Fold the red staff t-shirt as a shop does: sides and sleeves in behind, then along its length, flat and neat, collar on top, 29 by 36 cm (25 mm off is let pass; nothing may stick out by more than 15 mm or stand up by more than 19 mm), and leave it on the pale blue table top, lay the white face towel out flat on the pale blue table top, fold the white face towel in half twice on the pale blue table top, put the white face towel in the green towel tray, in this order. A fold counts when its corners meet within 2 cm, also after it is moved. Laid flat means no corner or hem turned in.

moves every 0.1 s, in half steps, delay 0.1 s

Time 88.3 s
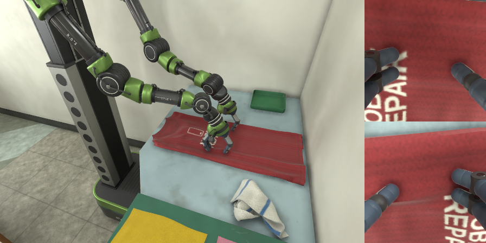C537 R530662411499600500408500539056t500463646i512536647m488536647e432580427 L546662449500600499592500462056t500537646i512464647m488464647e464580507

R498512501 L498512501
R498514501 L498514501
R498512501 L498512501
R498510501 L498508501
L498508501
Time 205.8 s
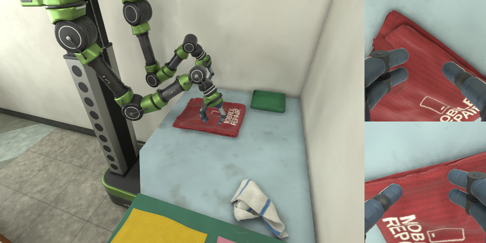C537 R529646442501600500413501550049t500466645i512532647m488532646e436630455 L525635524500600500599500514036t500527646i512474647m488474647e451637552

R491444442
R492454454
R492466467
R494476479
hold
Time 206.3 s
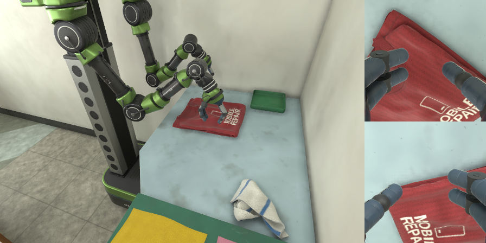C537 R527636432501600500413500550049t500466645i512532647m488532646e440628451 L525635524500600500599500514036t500527646i512474647m488474647e451637552

hold
R499498498
hold
hold
hold
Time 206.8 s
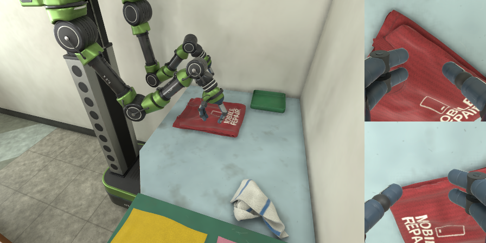C537 R527635431500600500413500550049t500466645i512532647m488532646e441628450 L525635524500600500599500514036t500527646i512474647m488474647e451637552

B500498500
B500491500
B500479500
B501468500
B501458500
B501449500
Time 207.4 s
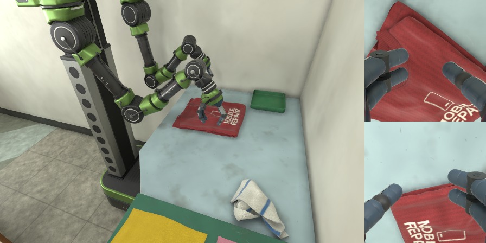C537 R525635425500600499413501550049t500466645i512532647m488532646e438628443 L522635518500600499599500514036t500527646i512474647m488474647e448637545

B501442500
R496498501 B501437500
B501433500
B501431500
B501431500
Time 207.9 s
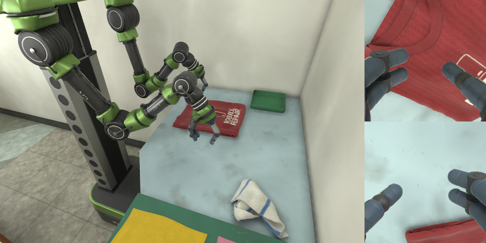C537 R514635395500600500413500550049t500466645i512532647m488532646e427628414 L511635488500600500599500514036t500527646i512474647m488474647e437637516

B501432500
B501436500
B501441500
B501448500
B501456500
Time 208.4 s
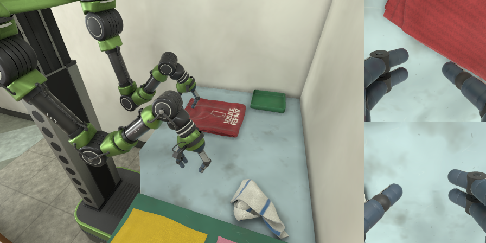C537 R501635362501600500413500550049t500466645i512532647m488532646e415628382 L499635455500600500599500514036t500527646i512474647m488474647e425637484

B501466500
B501476500
B500487500
hold
hold
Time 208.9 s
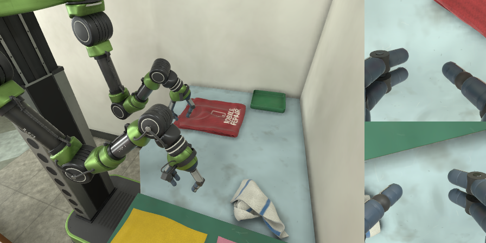C537 R495635347501600500413500550049t500466645i512532647m488532646e409628366 L493635439500600500599500514036t500527646i512474647m488474647e419637468

hold
hold
hold
hold
hold
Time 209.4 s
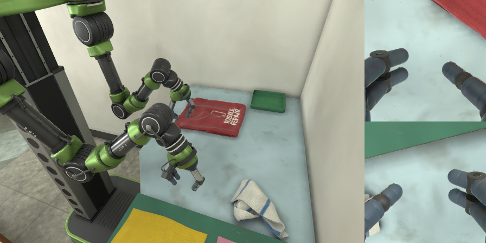C537 R496635348500600500413500550049t500466645i512532647m488532646e409628367 L493635440500600500599500514036t500527646i512474647m488474647e419637468

hold
hold
R498498499500502500500 L502500493500502500500t500502500i500498500m500498500
R498500494500504500500 L506502479500504500500
R498500486500510500500 L514506458500508500500
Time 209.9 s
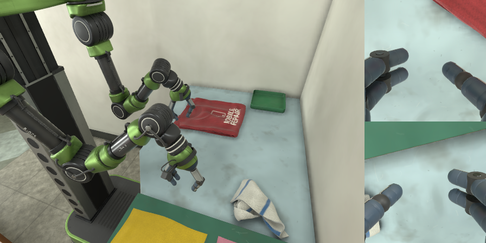C537 R495635348500600500413500550049t500466645i512532647m488532646e409628367 L493635440500600500599500514036t500527646i512474647m488474647e419637468

R498502480500516500500 L524508441500512500500
R498500473500520500500 L533512421500516500500
R500502471500524500500 L539512407500520500500
R501500468500524500500 L540514398500520500500
R500502466500526500500 L542514396499520498500
